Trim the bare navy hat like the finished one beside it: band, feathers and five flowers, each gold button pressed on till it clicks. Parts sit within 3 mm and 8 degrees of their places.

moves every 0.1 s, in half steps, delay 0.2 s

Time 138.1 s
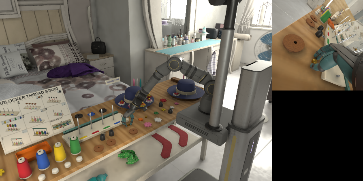C524 R481695548500600500409500459020t513523605i520556606m505556605e555590550

Rt500505500i500493500m500495500
Rt500505500i499493500m500495500
Rt500500499i499493500m500500499
Rt500505498i499496498m500498498
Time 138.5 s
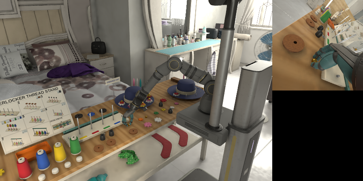C524 R481695548500600500409500459012t513526605i521550606m505551606e556590550

Rt501511497i499495497m500496498
Rt501516495i498494496m499493497
Ri498493497
hold
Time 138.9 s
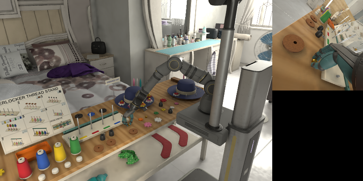C524 R481695548500600500409500459010t513527604i521549606m506551605e555590550

hold
R503480503
R506458508
R522434523
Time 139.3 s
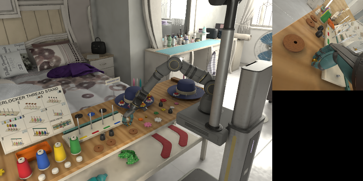C524 R481695548500600500409500459009t513528604i520549605m505550605e556590550

R541426544
R567436568
R586456588
R598472598
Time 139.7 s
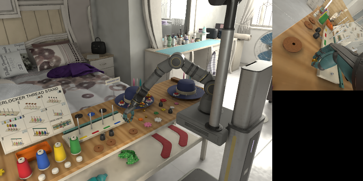C524 R486685553500600501409500459009t513528604i520549605m504550605e561582550

R603480604
R602484606
R604484604
R604486606
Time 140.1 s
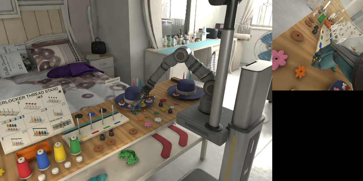C524 R501681568500600501409500459009t513528604i520549605m504550605e569576555

R604484606
R604484606
R604484604
R604486604e540500541
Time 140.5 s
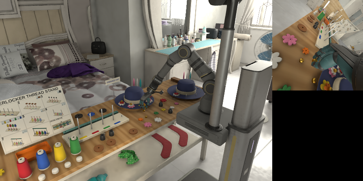C524 R515679582500600501409500459009t513528604i520549605m504550605e575573560

R604486606
R604486606498500499500
R604486606
R603486604
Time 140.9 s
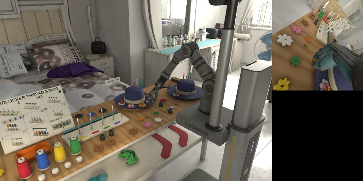C524 R530677599500600500409500459009t513528604i520549605m504550605e581573567

R604486604
R604486604
R604484606
R602486606
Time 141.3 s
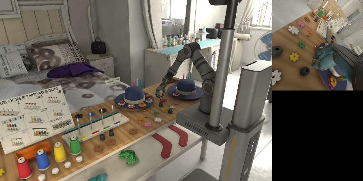C524 R546675615500600500409500459009t513528604i520549605m504551605e586577573

R604486606
R603486604
R603486604
R599492596
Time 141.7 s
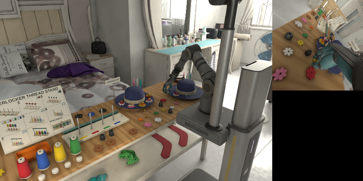C524 R562672631500600500409500459009t513528604i520549605m504551605e591583582

R588502589t500513496
R569516569
R548526548
R525522526
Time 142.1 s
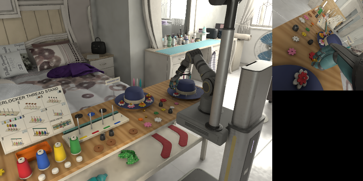C524 R577671646500600499409500459009t512528604i520549605m504550605e597594590

R511514512
hold
hold
hold
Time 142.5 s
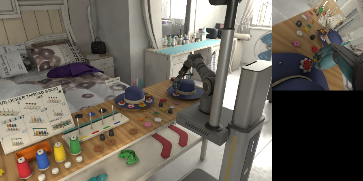C524 R581675651500600499409500459009t512528604i520549605m504551605e599599592

R500512500
R500526500
R500534500
R500530500
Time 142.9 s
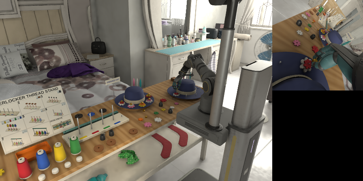C524 R581676651500600500409500459009t512528604i520549605m504551605e599600592

R500520500
hold
hold
hold
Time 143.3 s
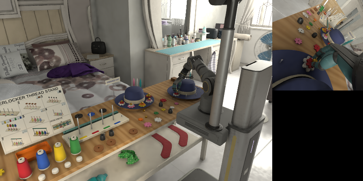C524 R581680651500600500409500459009t512528604i520549605m504551605e599602593

R500500500
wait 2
R500500500
R500502500
R500504500
R500506500
R500508500
R500508500
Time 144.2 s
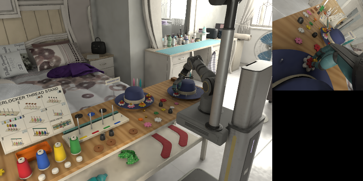C524 R581681651500600500409500459009t512528604i520549605m504551605e599603593

R500508500
R500508500
R500508500
R500508500
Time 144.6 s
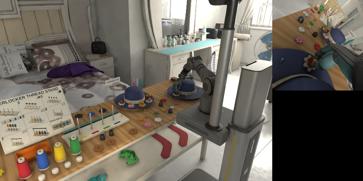C524 R581682651500600500409500459009t512528604i520549605m504551605e600603594

hold
hold
hold
Rt501510497i499495498m500495498
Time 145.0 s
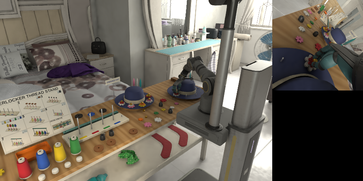C524 R581683651500600500409500459009t512528604i520549605m504550605e600604594

Rt500503499i500498499m500498499
Rt500499500i500501500m500501500
Rt500499500i500501500m500501500
Rt500498500i500502500m500502500
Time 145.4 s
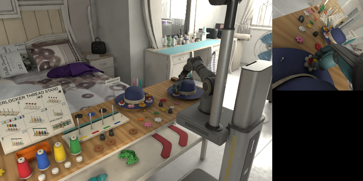C524 R581683651500600500409500459011t512527604i520549605m504551605e600604594

Rt500498500i500502500m500503500
Rt500495500i500507500m500505500
Rt501497500i500506500
Rm501502500
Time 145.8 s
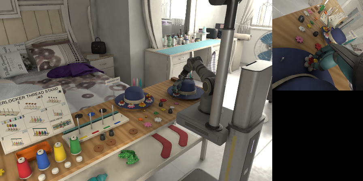C524 R581683651500600500409500459017t511524604i520552605m504555605e600604594

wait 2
R498496499
R498488499
R500476500
R500464500
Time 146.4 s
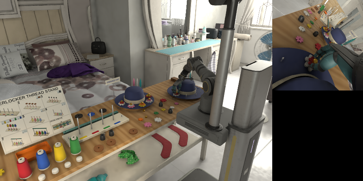C524 R581683651500600500409500459022t512522604i520557605m505557605e599604594

R500456500
R500456500
R500466500
R500480500
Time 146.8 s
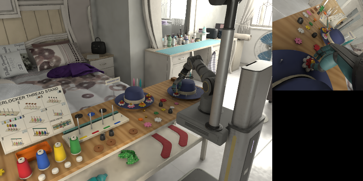C524 R581678651500600500409500459022t512522604i520557605m505557605e599600593

hold
hold
hold
hold
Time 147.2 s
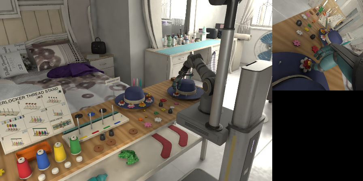C524 R581675651500600500409500459022t512522604i520557605m505557605e599599592

R491486487500498500500t500494500i500505500m500505500e500478492
R482476470t500489500i500511500m500511500
R463472443502494501500t500484500i500515500m500516500
R446480417500492500500t500482500i500517500m500518500
R431490396500490500500t500486500i500513500m500513500
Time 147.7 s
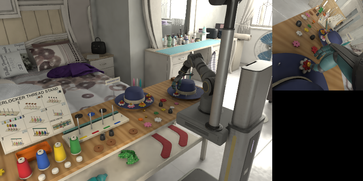C524 R580673649500600500409500458036t512515604i520564606m506564605e598594590

R424498383500490500500
R422502378500490500500
R422504376500490500500
R422506376498488499500
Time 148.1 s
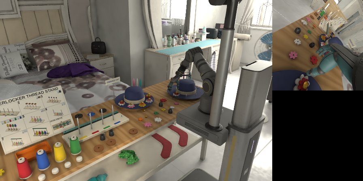C524 R570671633500600501411500454067t512500605i520579606m506579605e592581581

R420506376498488499500
R420506376498488499500
R420506376498488499500
R422506376500488500500
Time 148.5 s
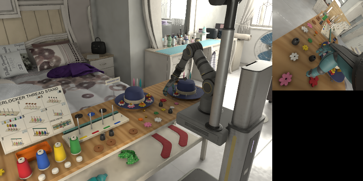C524 R557672614500600501414500449068t512499605i520579606m506579605e588573571

R422506378500488500500
R422504378500490500500
R422504378498490501500
R422504378498490501500
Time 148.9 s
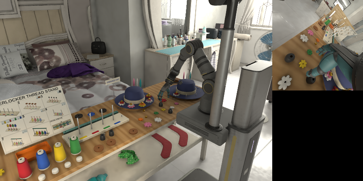C524 R544673593500600501418501443068t512499605i520579606m506579605e585569562

R422506378499490502500e488488465
R422506378500490500500
R422506376500490500500
R422506376500488500500
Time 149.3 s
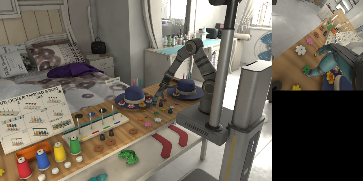C524 R533674576500600500420500440068t512499605i520579606m506579605e583566556

R423508379500488500500
R430524391500490500500
R442538409499492502500
R460550438
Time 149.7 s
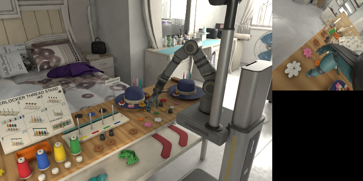C524 R521675557500600501424501435068t512499605i520579606m506579605e579567551

R477550466
R489536486
hold
hold
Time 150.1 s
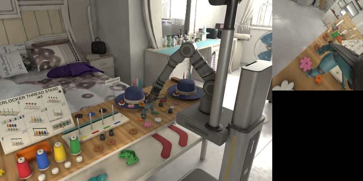C524 R514683547500600500426500433068t512499605i520579606m506579605e573571552

hold
hold
hold
hold
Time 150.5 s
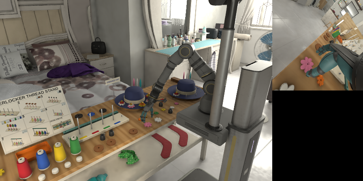C524 R514684547499600500426500433068t512499605i520579606m506579605e572572553

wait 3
R501514502
R501530502
R501546502499500498500
R501552502
R501548502
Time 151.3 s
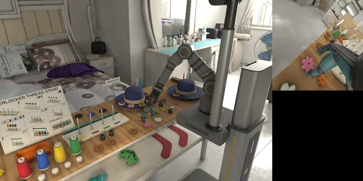C524 R514688547500600500426500433068t512499605i520579606m506579605e570574554

R502540501500500500500
R502526501
hold
hold
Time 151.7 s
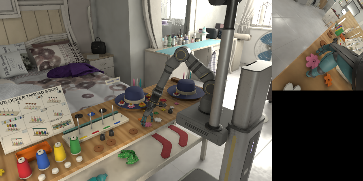C524 R514695547500600500426500433068t512499605i520579606m506579605e567579557

hold
hold
Rt500505500i500495500m500494500
Rt500511500i500490500m500489500
Rt500512500i500489500m500488500
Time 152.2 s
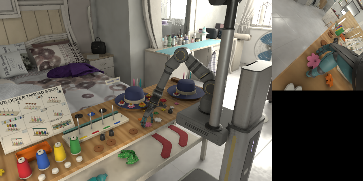C524 R514695547500600500426500433066t512500605i520578606m506579605e567579558

R501500502t500511500i500489500m500488500
Rt501500500i499500500m500501500
Rt501506500i499499500m499500500
Rt501512499i499497499m500498499
